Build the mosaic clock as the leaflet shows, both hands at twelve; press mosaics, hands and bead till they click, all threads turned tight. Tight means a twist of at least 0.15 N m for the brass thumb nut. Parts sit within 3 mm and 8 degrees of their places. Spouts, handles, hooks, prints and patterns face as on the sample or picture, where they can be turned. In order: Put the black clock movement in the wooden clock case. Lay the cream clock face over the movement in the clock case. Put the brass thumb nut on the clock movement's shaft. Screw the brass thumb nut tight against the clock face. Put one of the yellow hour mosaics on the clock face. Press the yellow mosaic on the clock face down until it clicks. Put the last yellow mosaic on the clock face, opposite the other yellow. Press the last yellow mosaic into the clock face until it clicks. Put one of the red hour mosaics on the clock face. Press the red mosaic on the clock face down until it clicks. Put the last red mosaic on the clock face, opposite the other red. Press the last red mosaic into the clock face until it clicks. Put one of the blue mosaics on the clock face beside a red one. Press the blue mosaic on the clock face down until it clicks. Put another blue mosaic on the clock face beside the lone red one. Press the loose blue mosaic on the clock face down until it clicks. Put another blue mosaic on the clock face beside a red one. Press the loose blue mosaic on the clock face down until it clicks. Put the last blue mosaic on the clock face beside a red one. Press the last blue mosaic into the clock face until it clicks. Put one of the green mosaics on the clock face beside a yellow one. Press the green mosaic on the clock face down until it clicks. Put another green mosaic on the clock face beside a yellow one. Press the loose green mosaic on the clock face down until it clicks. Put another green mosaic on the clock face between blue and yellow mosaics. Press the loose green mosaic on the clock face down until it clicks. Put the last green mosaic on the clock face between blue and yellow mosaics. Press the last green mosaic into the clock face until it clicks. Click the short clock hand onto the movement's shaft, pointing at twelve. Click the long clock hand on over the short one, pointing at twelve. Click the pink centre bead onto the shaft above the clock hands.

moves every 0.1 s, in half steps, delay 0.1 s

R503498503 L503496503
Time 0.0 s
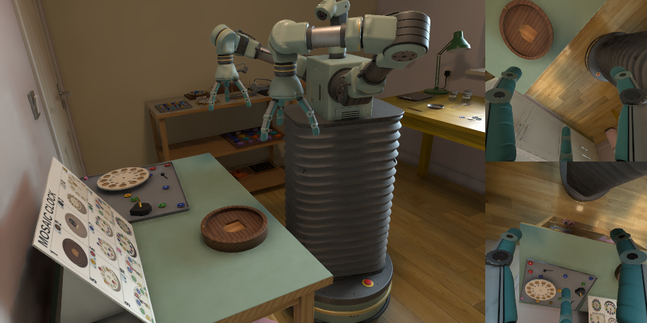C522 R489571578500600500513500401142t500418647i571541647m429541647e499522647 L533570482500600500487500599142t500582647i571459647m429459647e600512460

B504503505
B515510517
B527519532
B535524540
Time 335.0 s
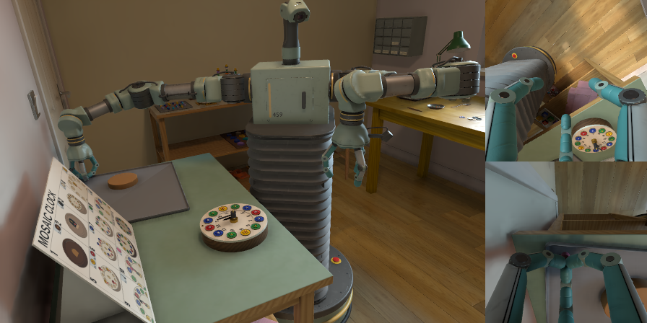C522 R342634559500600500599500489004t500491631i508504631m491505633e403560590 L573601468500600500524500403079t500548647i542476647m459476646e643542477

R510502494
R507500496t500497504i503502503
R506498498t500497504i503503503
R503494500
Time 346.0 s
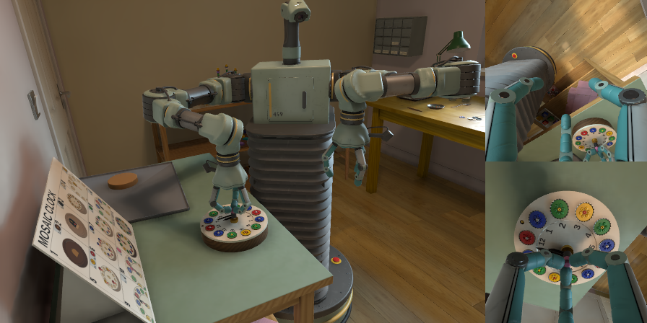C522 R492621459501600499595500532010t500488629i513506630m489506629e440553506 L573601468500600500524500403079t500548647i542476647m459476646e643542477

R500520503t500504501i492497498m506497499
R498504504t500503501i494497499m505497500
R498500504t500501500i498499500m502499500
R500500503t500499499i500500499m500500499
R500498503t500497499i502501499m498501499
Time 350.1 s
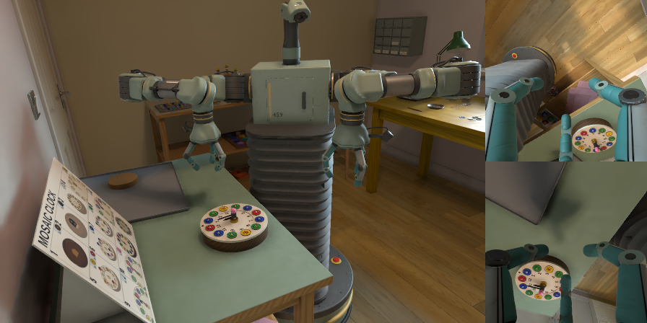C522 R473604503500600500595500532060t500462639i532519639m468519639e413543540 L573601468500600500524500403079t500548647i542476647m459476646e643542477

done
